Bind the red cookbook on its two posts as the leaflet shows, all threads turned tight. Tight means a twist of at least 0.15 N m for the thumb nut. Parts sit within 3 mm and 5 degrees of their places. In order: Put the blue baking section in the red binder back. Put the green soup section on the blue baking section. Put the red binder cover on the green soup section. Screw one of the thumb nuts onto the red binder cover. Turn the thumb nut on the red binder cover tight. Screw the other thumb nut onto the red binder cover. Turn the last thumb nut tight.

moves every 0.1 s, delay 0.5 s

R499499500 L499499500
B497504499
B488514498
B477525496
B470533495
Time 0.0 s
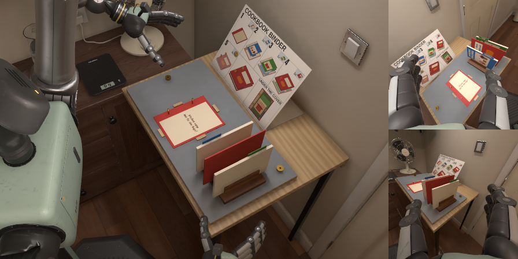C553 R525724349532515594593478472126t500425645i523574647m500574647r477574647e444740242 L484689482583555490469529409126t500576645i523426647m500426647r477426647e433606434

B469536494
B472532495
L503501498 B480522496
B492510498
hold
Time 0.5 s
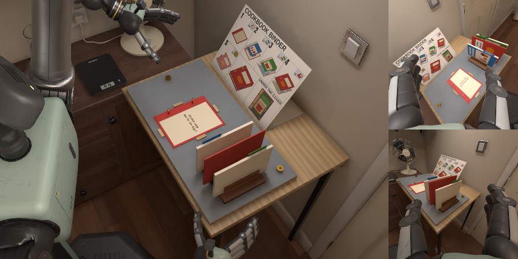C553 R519725354532515593593479471126t500425645i523574647m500574647r477574647e438740247 L479689487583555489468530410126t500576645i523426647m500426647r477426647e427606438

hold
hold
hold
hold
hold
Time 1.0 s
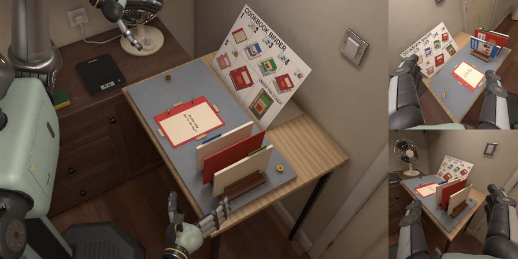C553 R505724365534516593593478470126t500425645i523574647m500574647r477574647e422740259 L467689499583554488467529410126t500576645i523426647m500426647r477426647e416606451

hold
hold
hold
R498499506496500493500t500501500i500499500m500499500r500499500 Le496499499
R497498513491501486500t500505500i500495500m500495500r500495500 Le493498498
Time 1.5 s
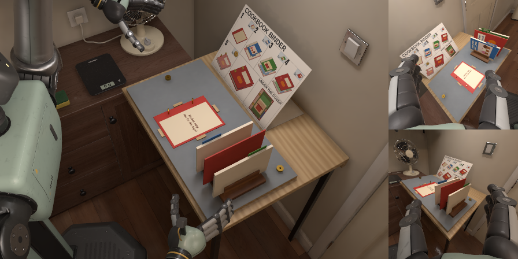C553 R506724364534515593593478470126t500425645i523574647m500574647r477574647e423740259 L468689498583555488467529410126t500576645i523426647m500426647r477426647e416606450

R496497521485501479500t500508500i500492500m500492500r500492500 L498501501501500500500e493498497
R496498527480501473500t500510500i500490500m500490500r500490500 L499502501501499501500e494498496
R498498528478500471500t500510500i500490500m500490500r500490500 L500501500501499501500e498498495
R498497528477499471500t500508500i500489500m500489500r500489500 L500502500502499502500e503500494
R497497529475498472500t500507499i500489499m500489499r500489499 L500502500502499502500
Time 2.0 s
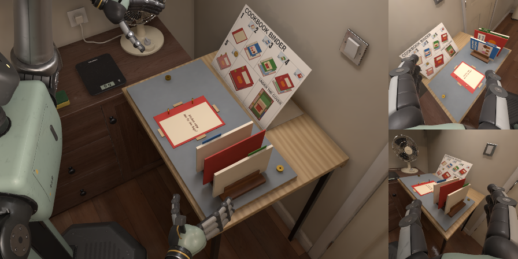C553 R507724366535517592591470471126t500425645i523573647m500573647r477573647e423740259 L468689498583555488467529410126t500576645i523426647m500426647r477426647e415605450

R496498528474497473500t500506499i500489499m500489499r500489499 L500502500502499502500
R496498528474496474500t500506500i500490500m500490500r500490500 L499503501502499502500
R497499529473495475500t500507499i500489500m500489500r500489500 L499503501502498502500
R497502529472494476500t500508499i500489500m500489500r500489500 L499503500502498502500
R497504529472493477500t500510500i500488500m500488500r500488500e546475539 L500503500503499502500
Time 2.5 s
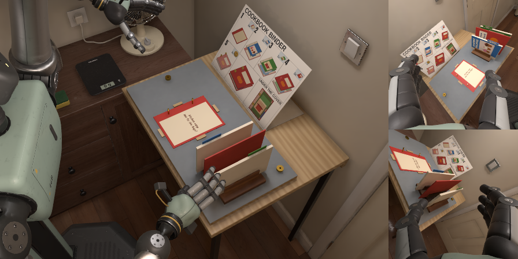C553 R506724380547530583562422493101t500438646i523557647m500557647r477557647e436739264 L469690498582557491468531411126t500576645i523426647m500426647r477426647e413605448

R496506529472492479500t500510500i500488500m500488500r500488500e547454535 L500503500503499502500
R496509529471492480500t500510500i500488500m500488500r500488500e547435537 L499503500502498502500
R497510529470491481500t500510500i500495500m500495500r500495500e543425543 L499502500502498502500
R497511530469490482500t500510500i500495500m500495500r500495500e536419553 L500502500502499502500
R496512529468490483500t500510500e524418562 L500502500502499502500
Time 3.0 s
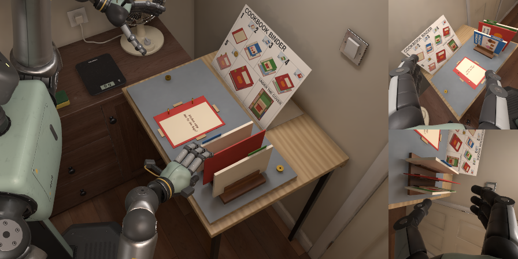C553 R505725396558543569518411542076t500448645i523541646m500541646r477541646e460733280 L469692498580560495469534411126t500576645i523426647m500426647r477426647e416605444

R496511528468489484500t500511500e511420568 L499502500502498501500e506502493
R496511527469489487500t500506499i500496499m500496499r500496499e498428567 L499503500502499501500e504508489
R496511524471490489500t500501500i500499500m500499500r500499500e488441564 L499502498502499502500e504508489
R498505517479492492500t500502500e486457547 L499499498502499501500e505502493
R498504509486495496500t500504499i500499500m500499500r500499500e488473529
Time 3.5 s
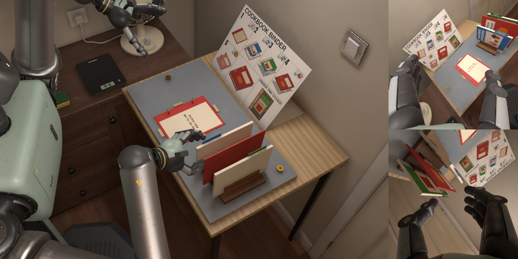C553 R504731412566554552478448583051t500461645i523530647m500530647r477530647e483699303 L470694498577564500470536412126t500576645i523426647m500426647r477426647e419606440

R498502503493497499500t500513497i500495499m500495499r500495499e493487514 L500500498501500501500
Rt500502500i500501500m500501500r500501500
hold
R499499499
L498499499
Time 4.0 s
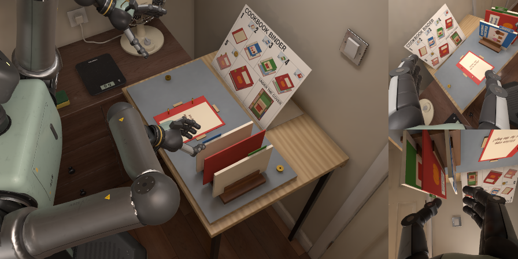C553 R503737424571561535456500590042t500468645i523527646m500527646r477527646e482664338 L470696499576565504471539412126t500576645i523426647m500426647r477426647e421607436

hold
R499499499
hold
hold
hold
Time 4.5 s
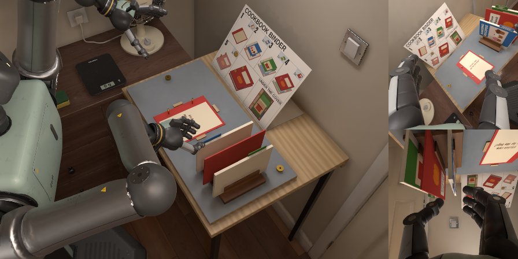C553 R503737425571562534454503589038t500471644i523527646m500527646r477527646e480660341 L470696499575566504471539413126t500576645i523426647m500426647r477426647e422608435

R498498498 L498499498
L497498498
hold
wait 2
R503506501t500501500i500499500m500499500r500499500e499498502
R509513504t500504500i500496500m500496500r500496500e498497505
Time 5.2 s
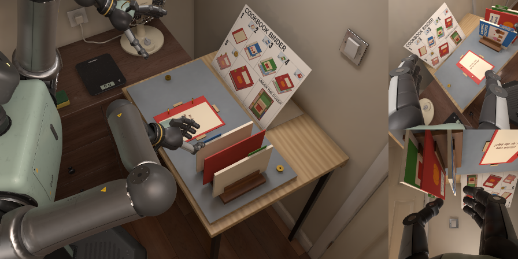C553 R503737425571562534454503589039t500471645i523528646m500528646r477528646e480660341 L470696499575566504471539413126t500576645i523426647m500426647r477426647e422608435

R514519507e501506506
R517523508t500504500i500496500m500496500r500496500e505517503
R517522507t500504500i500496500m500496500r500496500e508525499
R516519506t500504500i500496500m500496500r500496500e507523498
R514515505t500504500i500496500m500496500r500496500
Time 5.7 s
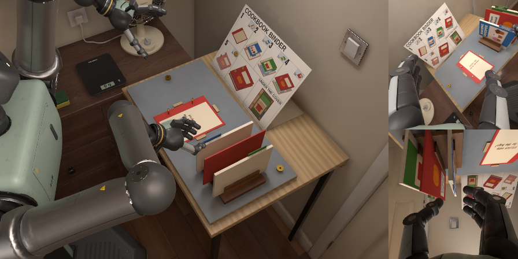C553 R505739425571562534454503589039t500471645i523527646m500527646r477527646e480660341 L470696498575566504471539413126t500576645i523426647m500426647r477426647e422608435

R511512505t500504500i500496500m500496500r500496500
R508509504t500504500i500496500m500496500r500496500
R505506502t500504500i500496500m500496500r500496500
R503502500t500504500i500496500m500496500r500496500 L499499498
Rt500504500i500496500m500496500r500496500
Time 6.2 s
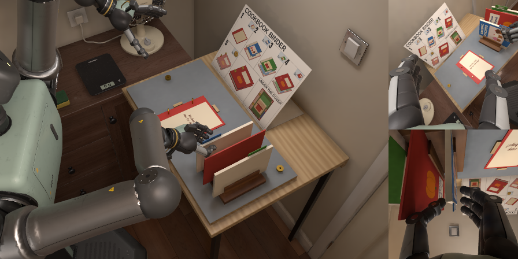C553 R514750430571562534455503589027t500477644i523521646m500521646r477521646e482668343 L470696499575566504471539413126t500576645i523426647m500426647r477426647e422608435

R499499499t500504500i500496500m500496500r500496500
Rt500504500i500496500m500496500r500496500
Rt500504500i500496500m500496500r500496500
Rt500504500i500496500m500496500r500496500
Rt500504500i500496500m500496500r500496500 L499499499
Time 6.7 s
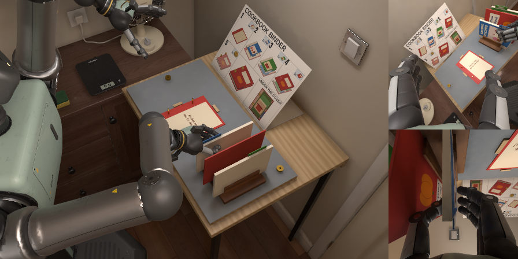C553 R518754432571562534454503589016t500482644i523516646m500516646r477516646e483672343 L470696498575566504471539413126t500576645i523426647m500426647r477426647e422608435

Rt500499500i500501500m500501500r500498500
R499498499t500509496i500496498m500496498r500496498
R499493499t500519491i500491496m500491496r500491496
R499486499t500526485i500486494m500486494r500487494
R499477498t500524486
R498471498r500486494
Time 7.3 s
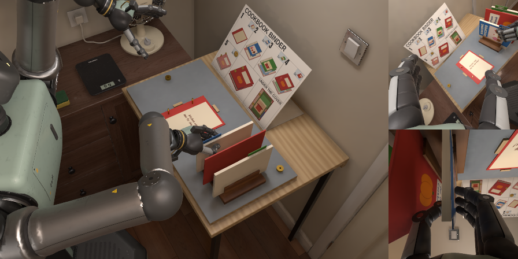C553 R518754432571562534454503589006t500486645i523511647m500511647r477510647e483672343 L470696498575566504471539413126t500576645i523426647m500426647r477426647e422608435

R497471500e496483497
R497474502502500500500e497487496
R494482505504498501500e499493492
R491491507507497503500e502500489
R489497510509496504500
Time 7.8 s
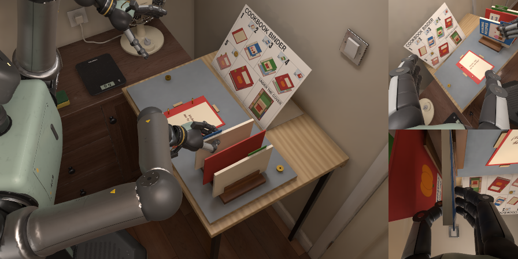C553 R518748432570562535454503589003t500489644i523510646m500510646r477510646e483669342 L470696499575566504471539413126t500576645i523426647m500426647r477426647e422608435

R488500513512496505500
R486503516514496506500
R486505517516496507500
R486506518517496507500t500522489i500486494m500485494r500485493
R486507518517496507500e505525484
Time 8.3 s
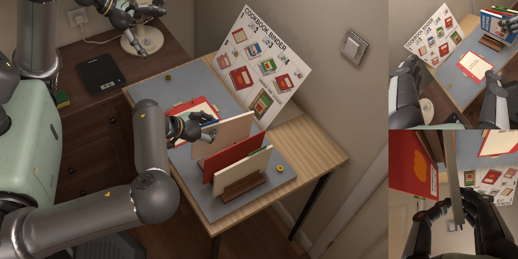C553 R515738435567562541451495587003t500490643i523510646m500510646r477510647e482663338 L470696499575566504471539413126t500576645i523426647m500426647r477426647e422608435

R486508519518496507500e504526487
R486508519518496507500
R485508519518496507500
R486508519518496507500
R486508519519496507500
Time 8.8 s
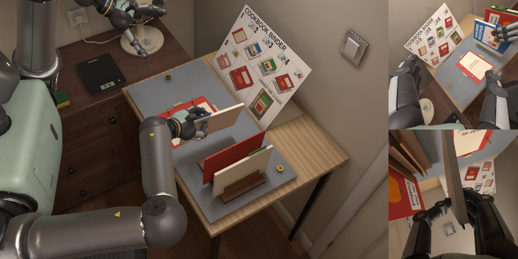C553 R508741445556555562448465578003t500490643i523510646m500510646r477510647e485674330 L470696498575566504471539413126t500576645i523426647m500426647r477426647e422608435

R485508519519496507500e498535502
R485509519518496507500e496536506
R486510519518496507500e494538509
R486513519517497506500t500521489m500485493r500484492e492539514
R487515518516497505500e490538516
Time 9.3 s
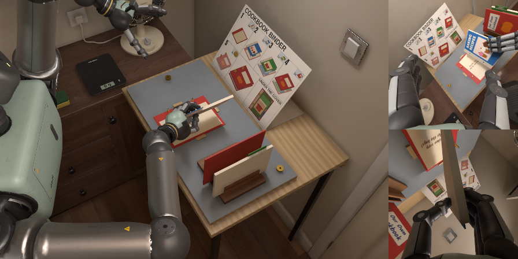C553 R501746457545539581451435559003t500490643i523510646m500510647r477510647e487689326 L470696498575566504471539413126t500576645i523426647m500426647r477426647e422608435

R488518516514498505500
R490520513513499505500
R492515509510499503500
R495510505506499502500
R497504502503500501500
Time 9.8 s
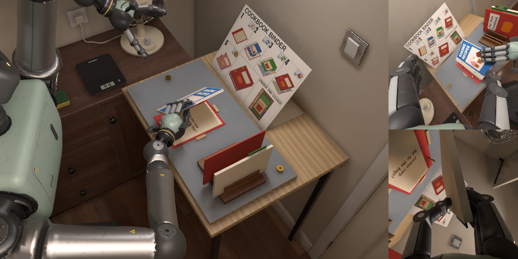C553 R493752468535517592458415532003t500490643i523510646m500510647r477510647e484709331 L470696498575566504471539413126t500576645i523426647m500426647r477426647e422608435

hold
hold
hold
R501503497500501500500
R502507494500503500500
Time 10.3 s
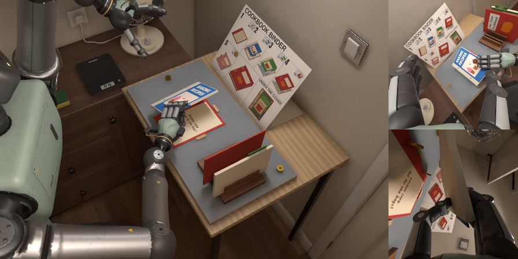C553 R490760474533503594464408516003t500490643i523510646m500510647r477510647e478726338 L470696499575566504471539413126t500576645i523426647m500426647r477426647e422608435

R502509493499504499500
R502508493499503499500
R501505495500502500500
Re500498502
hold
